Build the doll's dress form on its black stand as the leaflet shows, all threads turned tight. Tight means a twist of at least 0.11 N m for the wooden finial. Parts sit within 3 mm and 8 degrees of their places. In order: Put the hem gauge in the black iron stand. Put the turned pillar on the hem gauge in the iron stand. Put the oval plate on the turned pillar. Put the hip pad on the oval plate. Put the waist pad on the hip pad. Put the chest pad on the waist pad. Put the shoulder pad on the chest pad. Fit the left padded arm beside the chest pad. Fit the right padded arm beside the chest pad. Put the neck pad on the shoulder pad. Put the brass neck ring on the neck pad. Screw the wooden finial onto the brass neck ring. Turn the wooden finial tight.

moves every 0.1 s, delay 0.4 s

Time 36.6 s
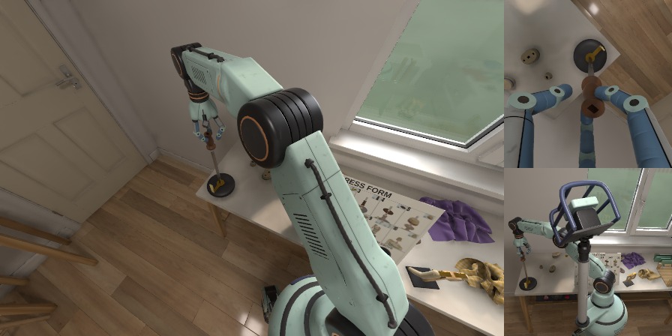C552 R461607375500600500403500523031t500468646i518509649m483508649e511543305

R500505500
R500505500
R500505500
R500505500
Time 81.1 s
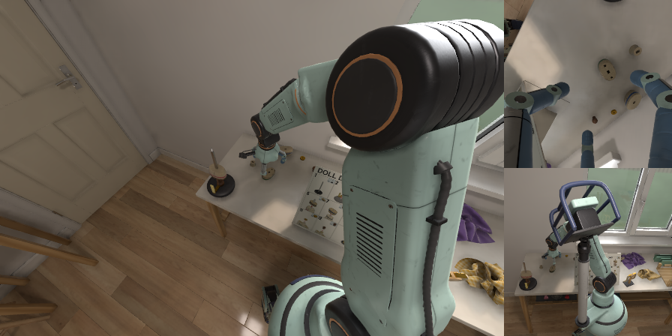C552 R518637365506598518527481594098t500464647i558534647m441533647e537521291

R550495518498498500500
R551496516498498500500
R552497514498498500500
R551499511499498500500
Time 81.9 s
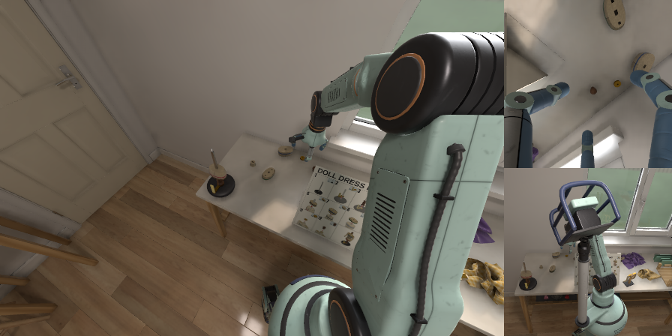C552 R562633379504599513521487597098t500464647i558534647m441533647e554524299

R552509490499499499500
R550511486499498500500
R548513483499498500500
R546515479499499500500
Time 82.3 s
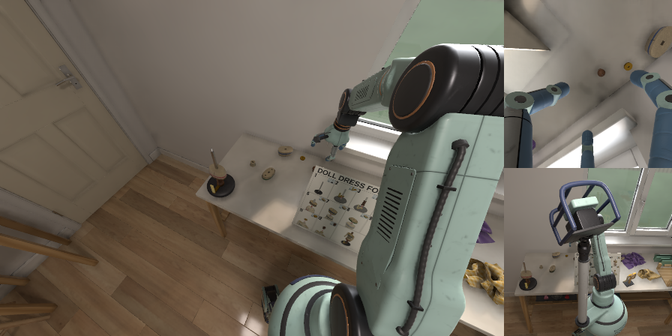C552 R585635380503599510518489598098t500464647i558534647m441533647e564528302

R545516477499499500500
R545517475499499500500
R544517475499499499500
R544516475499499499500
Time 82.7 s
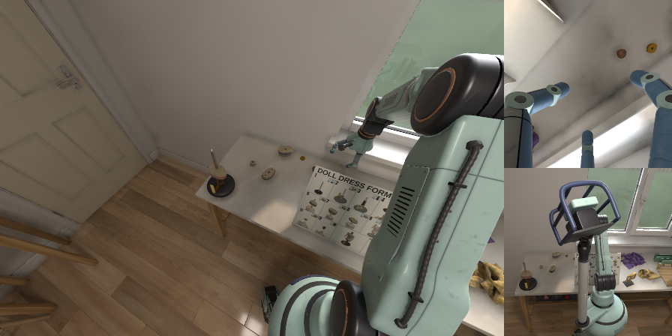C552 R607640374502600509515491598098t500464647i558534647m441533647e574530303

R544516475498499500500
R544516475498498500500
R544517475
R544517475499499500500
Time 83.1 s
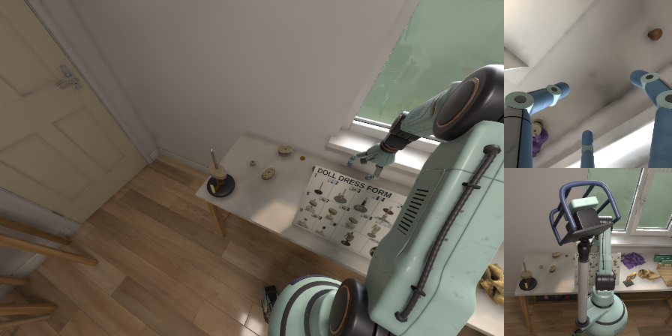C552 R626648363502600508514492599098t500464647i558534647m441533647e585533302

R543516475499499500500
R545516475499499500500
R545516475499499500500
R544517475499499499500
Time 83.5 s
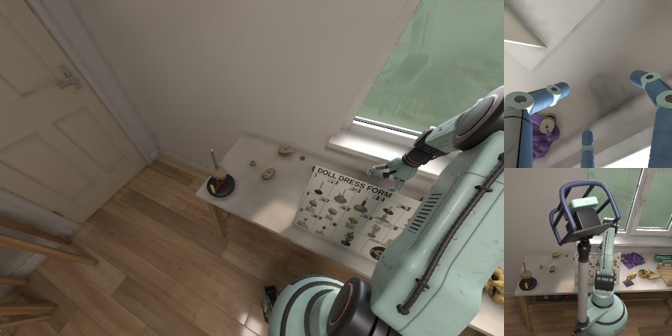C552 R646655353501600506511494599098t500464647i558534647m441533647e596539300

R544517475499499499500
R544517475499499500500
R544516475499498500500
R545516475
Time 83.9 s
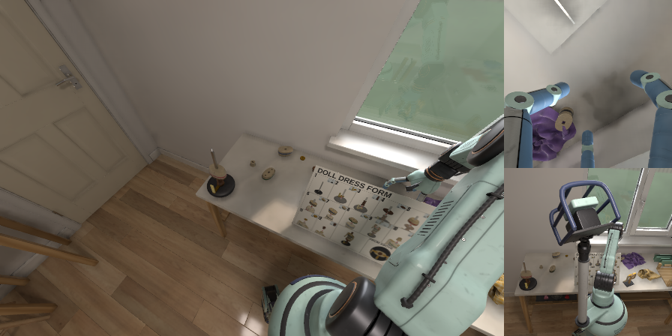C552 R665662342500600504510496599098t500464647i558534647m441533647e609547297

R545517475499499499500
R542516476499499500500
R539515477499499500500
R531512482
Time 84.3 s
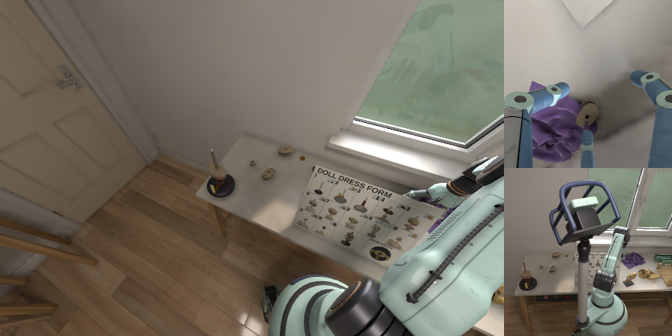C552 R685669331500600503507497600098t500464647i558534647m441533647e621558293

R521509488
R511504495
hold
hold
